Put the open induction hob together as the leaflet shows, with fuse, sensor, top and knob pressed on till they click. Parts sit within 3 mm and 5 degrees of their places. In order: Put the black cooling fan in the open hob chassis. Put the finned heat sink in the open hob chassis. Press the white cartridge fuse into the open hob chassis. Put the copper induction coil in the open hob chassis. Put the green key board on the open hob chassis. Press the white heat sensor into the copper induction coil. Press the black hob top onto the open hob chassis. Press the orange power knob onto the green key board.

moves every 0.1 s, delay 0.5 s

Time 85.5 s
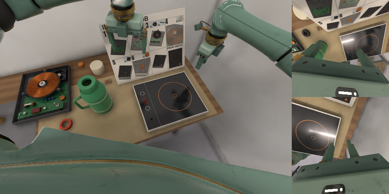C562 R563611352501600499567500574040e598553289 L483587349500600501598500482110e418533318

R483512454500510501500 L519524504500545502500
R482512454500511501508 L519525504500546502500
R482512454499511501500 L519525505501547502500
R482512454499510500507 L520525505501546502495
R482513453499510500500 L520525505501546502500
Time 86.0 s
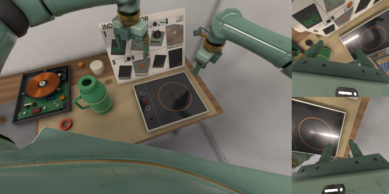C562 R559613343501600500573500569053e603554285 L488592350498600501586502449105e423539319

R482512453499510501508 L520525505501546502497
R482512453500511501500 L520525505500546502500
R482512454500511500506 L521525505500547502497
R484514459499509500500 L520524505501546502500
R487517467499507500500 L520525505501545501500
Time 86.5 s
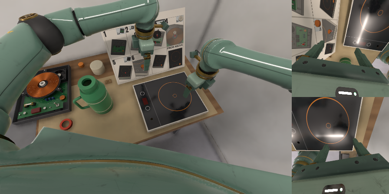C562 R550620318501600500585499553076e611557278 L498606353495600503516504401098e436552320

R493520480 L518525504501543501500
R498520493 L515524503501536501500
R499514498 L509524502501521501500
L504523501501507500503
L501514501
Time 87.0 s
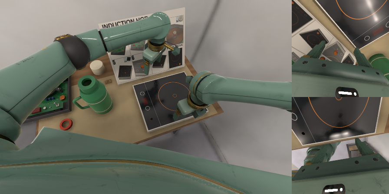C562 R542627294500600500593499536090e611562276 L509620356494600507434501425092e449563316

L500505500501500499497
hold
hold
hold
hold
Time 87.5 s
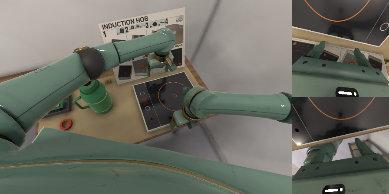C562 R540635288500600500594500533090e609568274 L515633358496599509405499468093e458568312

hold
hold
L500499499
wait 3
R500507502 L503506499
R501514503501501501500 L505513499500500501500
R501516502 L504516499
R500514501 L502515500
R499514500 L500515500
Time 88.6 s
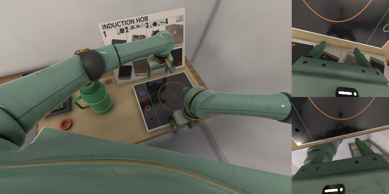C562 R540635289500600500594500533090e610568274 L516635358497599510405500468090e458569312

R500513499 L500513499
R501508499 L500507499
R500502499 L500502500
hold
hold
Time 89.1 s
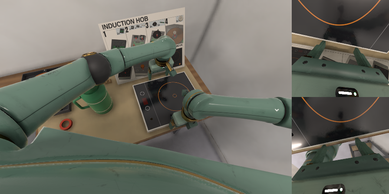C562 R540642290499600500595500532090e609571272 L517641358496599510405499467090e463571310

R499500503 L501500496
R498500506 L502500492
R497499507 L502500491
R497498509 L504500489
R498492509 L505494489
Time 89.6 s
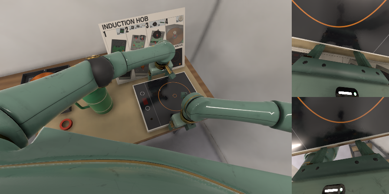C562 R540645290499600500595500532090e609573271 L517645358496599510405499468090e465572308

R498485510 L507488489498501499500
R498481511 L507483490
R498481510 L507484489
R499486510 L507489490
hold
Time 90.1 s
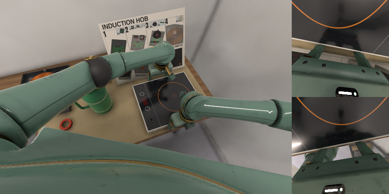C562 R539645290500600499594501533090e608573272 L517645357495599512405499467090e462573309

hold
hold
R499484511 L509487491
R500473512502502499500 L510476492
R501468513503500499500e502484508 L507471492498500498500
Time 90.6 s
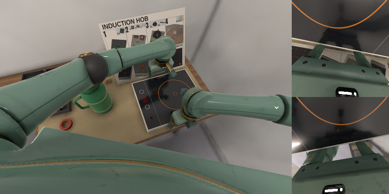C562 R539639290500600498594501533090e609570273 L516638357495599512405499467090e460571310

R501467514503498500500 L502470491498497498500
R502469515502495500500 L498472490498494498500
R504473516502493500500 L496475490498493498500
R505475517503492501500 L495478489498491498500
R505476517502491501500 L494480488498490498500
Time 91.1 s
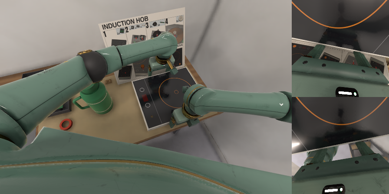C562 R540634290500600498594501533090e609567275 L517634357495599512405499468090e460569311

R505476518502490501500 L493479488498489498500
R505477519502490501500 L493479488498489498500
R504477519502489501500 L493479487498489498500
R503477519502490501500 L494479487499489498500
R502479517502491501500 L497481488499491498500
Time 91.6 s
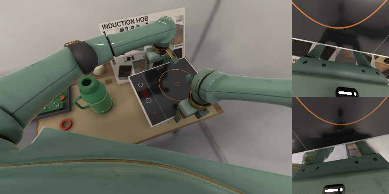C562 R543621293501600499590500544090e612558276 L512620357494599511410499457090e452565315

R500482516502493501500 L500484489498492497500
R498489511 L504490489
hold
L509497491
hold
